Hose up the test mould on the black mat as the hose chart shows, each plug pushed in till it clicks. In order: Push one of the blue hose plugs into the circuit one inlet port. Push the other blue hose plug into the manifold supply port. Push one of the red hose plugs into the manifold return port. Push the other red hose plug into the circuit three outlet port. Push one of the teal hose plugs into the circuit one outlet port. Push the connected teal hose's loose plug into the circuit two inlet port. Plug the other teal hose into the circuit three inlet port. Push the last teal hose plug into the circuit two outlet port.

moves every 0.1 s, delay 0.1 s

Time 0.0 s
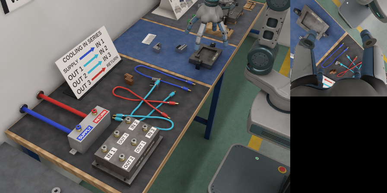C543 R569687541500600500445500417160t500407658i593500658m500593658r407500658e630630524

hold
R500497500
R500490500e500490500
R500482500e500482500
R500478500e500478500
R500480500e500480500
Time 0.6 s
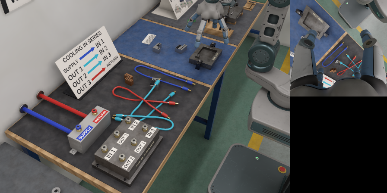C543 R569681541500600500445500417160t500407658i593500658m500593658r407500658e630627524

R500487500e500487500
hold
hold
hold
hold
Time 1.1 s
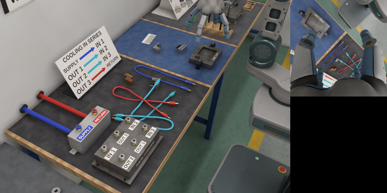C543 R569677541500600500445500417160t500407658i593500658m500593658r407500658e630621524

hold
B500500502
B501500507
B503500513
B504500519
B505500524
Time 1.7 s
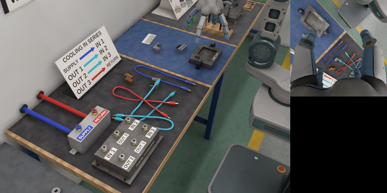C543 R567677539500600500447500415160t500407658i593500658m500593658r407500658e629621524

B505500529
B506500534
R500499499 B507500539
B509500544
B510500548
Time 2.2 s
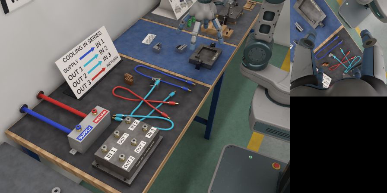C543 R558677527500600500458500409160t500407658i593500658m500593658r407500658e622621521

B510501552
B511501557
B512501561
B512501564
B513501567
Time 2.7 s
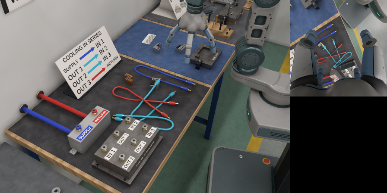C543 R545677506500600500478500402160t500407658i593500658m500593658r407500658e610621513

B514501570
B514501573
R500500499 B515501576
B515501579
B516501581
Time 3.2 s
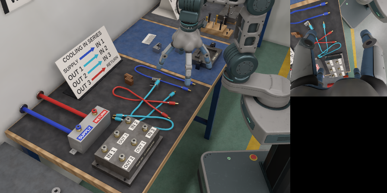C543 R537677474500600500506500400160t500407658i593500658m500593658r407500658e597621500

R500500500 B516501582
B516502584
B516502585
B517502585
B517502584
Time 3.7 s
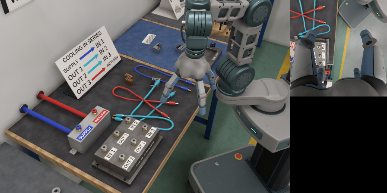C543 R538677437500600500537500407160t500407658i593500658m500593658r407500658e588621480

B517502585
B516502584
B516502583
B516502582
B516502581
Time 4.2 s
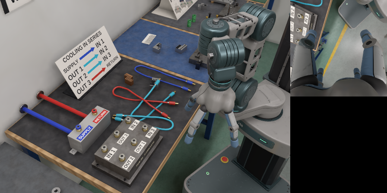C543 R552677402500600500565500424160t500407658i593500658m500593658r407500658e584621458

B515502579
B515502577
B514502575
B514502572
B513502569
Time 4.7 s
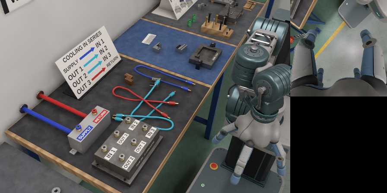C543 R573677374500600500585500447160t500407658i593500658m500593658r407500658e588621438

B513502565
B512502562
B511502558
B510502554
B509502551
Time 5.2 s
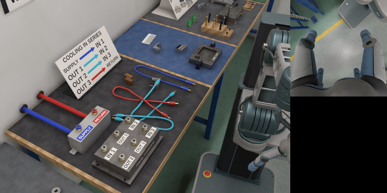C543 R596677358500600500595500468160t500407658i593500658m500593658r407500658e595621422

R499500500 B509501546
B508501542
B507501537
B505501533
B504501528
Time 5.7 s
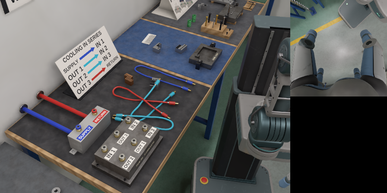C543 R613677350500600500599500484160t500407658i593500658m500593658r407500658e602621413

B504501523
B503501518
R499500500 B502501512
B501501507
B498501499
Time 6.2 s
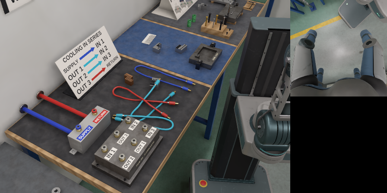C543 R620677347500600500600500491160t500407658i593500658m500593658r407500658e606621409

B491501486
B481502472
R498499502 B472502461
B465502455
B460502448
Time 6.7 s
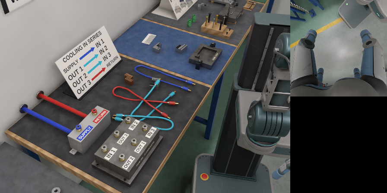C543 R607677358500600500598500479160t500407658i593500658m500593658r407500658e602621419

B457502441
B457502439
R500499500 B460502442
B465502448
B471501459
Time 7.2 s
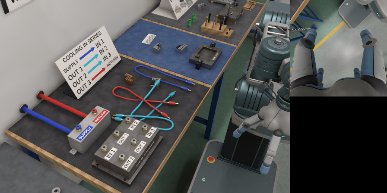C543 R588677388500600500589500455160t500407658i593500658m500593658r407500658e597621448

B479500473
B489500488
R501501498
hold
hold
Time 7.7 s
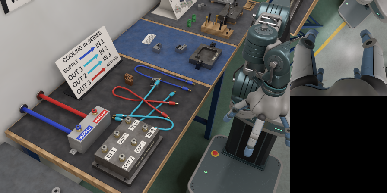C543 R584677398500600500586500449160t500407658i593500658m500593658r407500658e598621461

hold
R496490501493501502500t500504500i496500500m500496500r504500500e524500512 B500500500
R492481502487501503500t500512500i488500500m500488500r512500500e537504525
R487480508481503505500e545509532
R475485513477505506500t500511500i489500500m500489500r511500500
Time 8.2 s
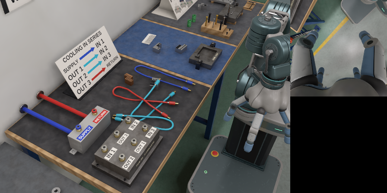C543 R582672398497599488586496448153t500414658i586500658m500586658r414500658e605622465

R467492518475507505500t500511499i490500499m500490499r510500499
R462499528474512502500t500511500i489500500m500489500r511500500
R458506539476518498500t500511500i489500500m500489500r511500500
R461510548481523492500t500512500i489500500m500488500r511500500
R468512551488525487500t500512500i489500500m500489500r511500500
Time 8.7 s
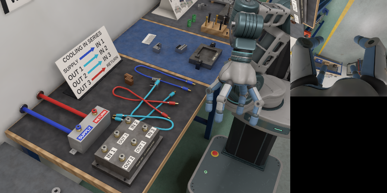C543 R563671412486585449572473436121t500431658i571500658m500571658r429500658e622630482

R474513553494527483500t500511500i489500500m500489500r511500500
R478514553498528481500t500512500i489500500m500489500r511500500e491495513
R482515553502529480500t500512500i489500500m500488500r512500500e489493514
R485515552505530480500t500512500i488500500m500488500r512500500
R487515551507530481500t500512500i488500500m500488500r512500500
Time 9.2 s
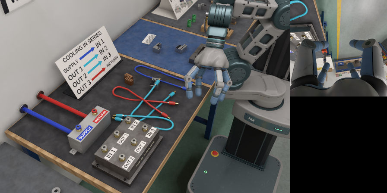C543 R551678440486585449520452414086t500450658i555500658m500554658r445500658e620629490

R488515550508531481500t500512500i488500500m500488500r512500500
R490516550509532482500t500512500i487500500m500487500r513500500
R491518549511532484500t500506500i487500500m500487500r513500500
R492519549512532486500t500504500i494500500m500494500r506500500
R493521549513532487500m500498499r502500499
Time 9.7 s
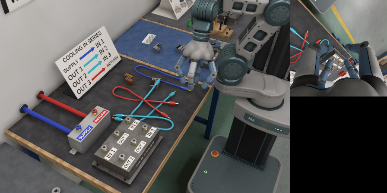C543 R546687467491595469455469416052t500465658i537500658m500537658r463500658e615626491

R495523550513532489500t500506498i493500497m500493497r507500497
R497525549514532491500t500501500i497500500m500498500r503500500
R499528550514531493500i498500500
R502532551513527495500m500501501r499500501
R504536553510517497500
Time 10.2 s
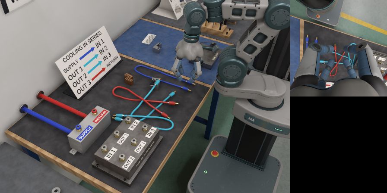C543 R544701494499600492412495452047t500468657i533500657m500533657r467500657e614627486

R504539552506507499500t500499500
R503539545504502500500
R503537537e476492507
R503531524e469493489
R502524513e469495481
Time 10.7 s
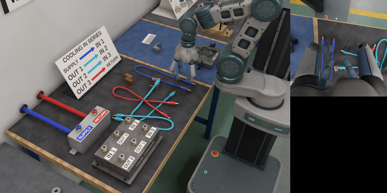C543 R546721518501600499407500463048t500466658i533500657m500533657r467500657e605623492

R501519506e475497486
R501511504e486498494
Re496499497
hold
hold
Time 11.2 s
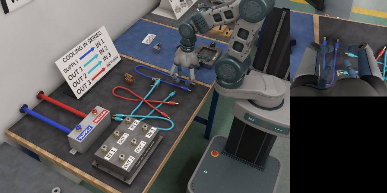C543 R546728521500600500407500462048t500466658i533500657m500533657r467500657e594621487

hold
R496499509497503498500t500505500i495500500m500495500r505500500
R491498519494508496500
R485500532489513492500t500505500i495500500
R482502539486517488500t500501500i498500500m500499500r501500500
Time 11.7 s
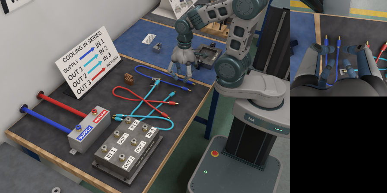C543 R544727526504600494405502469040t500471658i530500658m500530657r470500657e590621491

R483504542484519481500t500507497i490500496m500490496r510500496
R486505539483517475500t500502500i498500500m500498500r502500500
R490504528484506470500t500506498i491500497m500491497r509500497
R492501516484495468500t500510496i485500494m500486494r514500494
R491499505485487472500t500501500i498500500m500498500r502500500
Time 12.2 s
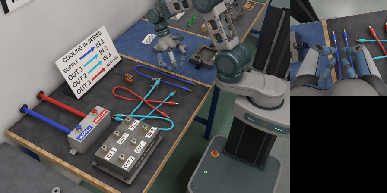C543 R538728544540584463409538486028t500476656i522500656m500523656r477500656e561633526

R491500500486483478500t500495502i507500503m500506503r494500503
R498503497488486485500
R503507494492491490500
R503506495496495495500
hold
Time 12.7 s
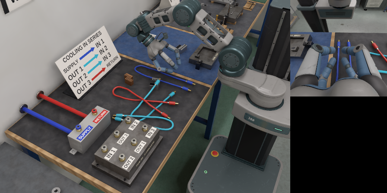C543 R537729543572558461430558458033t500474657i526500657m500525657r475500657e545655539

hold
hold
hold
hold
R511502494500501500500
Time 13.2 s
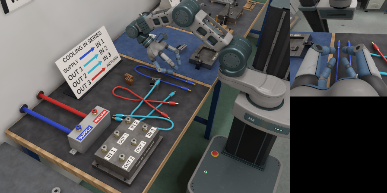C543 R537730544572557461431558457033t500473657i526500658m500526657r474500657e544656539

R522506488500502500500
R527513485500503501500
R525519486
R517521490500501500500
R510519495t500505500i494500500m500494500r506500500
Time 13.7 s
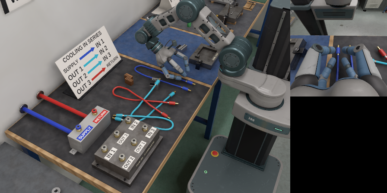C543 R548736537571557459429558459033t500473657i526500658m500526657r474500657e548650538

R504515497t500511500i488500500m500488500r512500500
R501510499t500511500i488500500m500488500r512500500
R500505500t500503499i495500498m500495498r505500498
Rt500513493i479500488m500479488r521500488
Rt500504498i493500496m500492496r508500496
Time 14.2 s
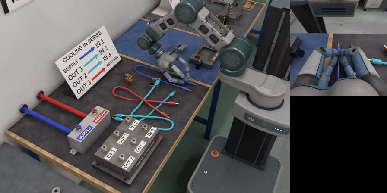C543 R550742536571557459429558460015t500483657i515500657m500517657r483500657e547652539

Rt500512495i483500491m500480490r520500490
Rt500518490i474500482m500466477r534500477
Rt500499503i503500504m500502501r498500501
Rt500499503i504500505m500504501
Ri503500504
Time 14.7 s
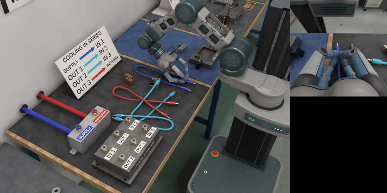C543 R550742536571557459429558460009t500488656i509500655m500515657r485500657e547652539

Rt500504500i498500501r499500500
Rt500506500i496500501
Ri495500500
Rt500507499i494500500
Rt500509498i493500499
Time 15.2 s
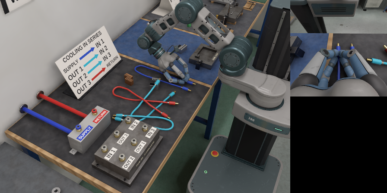C543 R550742536571557459429558460010t500488660i509500659m500517657r483500657e547652539

R500498500t500510498i492500498
R500494500t500518490i478500486m500482491r518500491
R500487500t500530479i460500468m500464476r537500476
R501481500t500539468i449500449m500453460r547500460
R501479499i450500451
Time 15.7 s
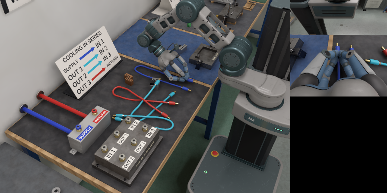C543 R549738536571558459429558460003t500491660i507500659m500513656r486500657e548650539

R500479499m500457462
R499485500m500457462
R500493500
hold
hold
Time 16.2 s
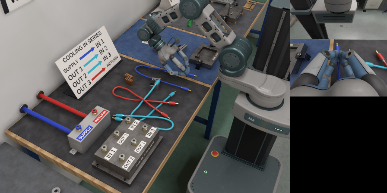C543 R550731536571558459429558460003t500491659i507500659m500513656r487500656e551645537

hold
hold
R500486498500500501500
R499471496502501504500
R498457492506501511500
R497450488509501518500
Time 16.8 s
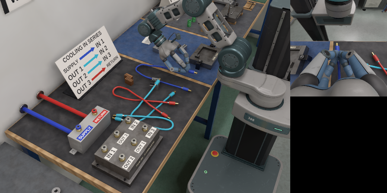C543 R549723535568561459426556462003t500491659i507500659m500513656r487500656e553641534

R496446485511501521500
R496446484511501520500
R494446484511501520500t500536472i453500455m500459465r542500464
R493447484510501521500t500533475i456500461m500462470r539500469
R493447483510501521500t500530479i460500467m500467475r534500474
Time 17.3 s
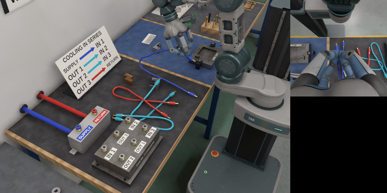C543 R546695528538589474409530472003t500491659i507500659m500513656r487500656e577623508

R492448482511501521500t500527483i465500474m500471481r530500480
R491448482511501521500t500527482i464500472m500470480r531500479
R490449482511501521500
R489450482511500521500t500528481i463500471m500469479r532500478
R488451482511500521500t500529481i462500470m500468478r533500477
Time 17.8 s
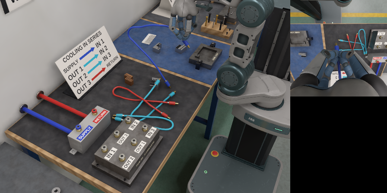C543 R540668519499600492403497477003t500491660i507500659m500513656r486500657e590621479

R487452481510500522500t500529480i461500469m500468477r533500476
R485454480510499523500
R483455480511498523500i461500468m500467476r534500475
R480456480512497523500t500530479i460500467m500466475r535500474
R477458479512497523500t500531478i459500466m500465474r536500473
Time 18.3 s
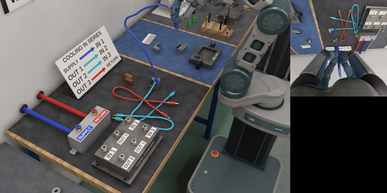C543 R531643509459591512411464471003t500491660i507500659m500513656r487500657e604623471

R474460479512496522500t500532478i458500465m500465473r536500472
R471463477513494521500t500532477i458500464m500464472r537500471
R467468475514492519500t500533476i457500462m500463471r538500470
R462474473515489516500t500533475i456500461m500462470r539500469
R458482471516487512500t500534475i455500460m500461469r539500468
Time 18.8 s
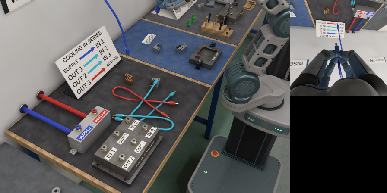C543 R515623498428565524433444451003t500491660i507500659m500513656r487500657e612624469

R456492468515485506500t500535474i455500459m500461468r540500467
R457502466515483501500t500535473i454500457m500460466r541500465
R459512466514481495500
R463521466512481491500t500532477i457500463m500464472r537500471
R467528467510480489500t500529480i462500469m500469477r532500476
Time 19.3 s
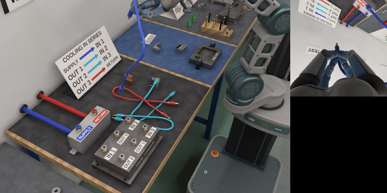C543 R493622481420558517454459421002t500491659i507500659m500512656r487500657e605622469

R472533467508479488500t500526484i466500475m500473483r528500481
R477537469505480487500t500522487i471500481m500478487r523500486
R480539468504480487500t500518490i476500485m500484491r517500490
R482542468503479488500t500515492i481500489m500487494r513500493
R484543469501479488500t500516491i479500488m500486493r515500492
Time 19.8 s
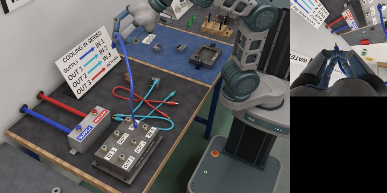C543 R479641462432573498479478405004t500490660i507500659m500514656r486500657e590621472

R486545471500479489500t500517491i478500487m500484492r516500491
R488546471499479489500t500518490i476500486m500483491r517500490
R490547470498479490500t500519489i475500484m500482490r518500489
R491547471497479491500t500520488i474500483m500481489r520500488
R491548471496479491500t500521488i473500482m500480488r521500487
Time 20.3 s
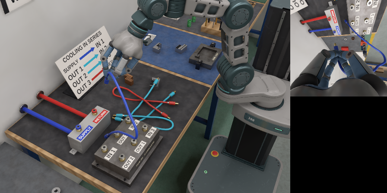C543 R473664445452584477512480403004t500490660i507500660m500514657r486500657e574622479

R492549472495479492500t500521487i472500481m500479487r522500486
R492549473494480493500t500522487i471500481m500478487r523500486
R493549474493480494500t500523486i470500479m500477486r524500485
R494549475492480494500i469500478m500476485r525500484
R494547477492481495500t500524485i468500477m500475484r526500483
